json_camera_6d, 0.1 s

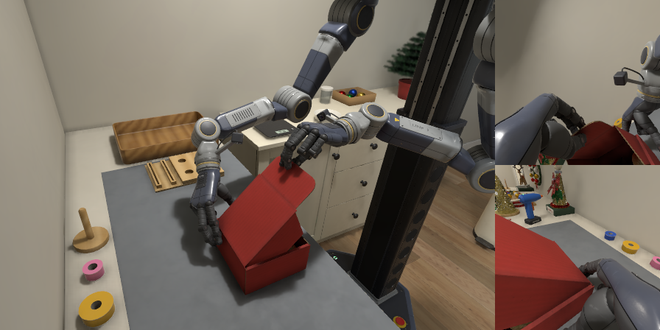R -47 143 720, 46 86 22, -41 43 -80, 96, tips 15 -12 123, 24 106 124, 6 106 125, -10 40 66, -22 39 59. L 89 -2 651, -62 79 -3, 57 48 67, 0, tips 15 -39 124, 24 -52 125, 6 -53 124, -10 -40 65, -21 -39 59. Base. Camera 545, 3 -86 -51
{"right": {"position": [-0.047, 0.143, 0.720], "rotation": [0.785, -0.277, -0.554, -0.413, 0.432, -0.802], "gripper": 0.096, "thumb": [0.015, -0.012, 0.123], "index": [0.024, 0.106, 0.124], "middle": [0.006, 0.106, 0.125], "ring": [-0.010, 0.040, 0.066], "little": [-0.022, 0.039, 0.059]}, "left": {"position": [0.089, -0.002, 0.651], "rotation": [-0.537, -0.395, 0.745, 0.574, 0.475, 0.667], "gripper": 0.000, "thumb": [0.015, -0.039, 0.124], "index": [0.024, -0.052, 0.125], "middle": [0.006, -0.053, 0.124], "ring": [-0.010, -0.040, 0.065], "little": [-0.021, -0.039, 0.059]}, "base": [0.000, 0.000, 0.000]}

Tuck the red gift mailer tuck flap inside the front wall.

{"right": {"position": [-0.047, 0.143, 0.720], "rotation": [0.785, -0.278, -0.554, -0.413, 0.432, -0.802], "gripper": 0.096, "thumb": [0.015, -0.012, 0.123], "index": [0.023, 0.106, 0.124], "middle": [0.006, 0.106, 0.125], "ring": [-0.010, 0.040, 0.066], "little": [-0.021, 0.039, 0.059]}, "left": {"position": [0.089, 0.000, 0.653], "rotation": [-0.545, -0.400, 0.737, 0.459, 0.593, 0.661], "gripper": 0.000, "thumb": [0.016, -0.048, 0.121], "index": [0.023, -0.047, 0.124], "middle": [0.006, -0.049, 0.122], "ring": [-0.010, -0.040, 0.062], "little": [-0.020, -0.039, 0.056]}, "base": [0.000, 0.000, 0.000]}
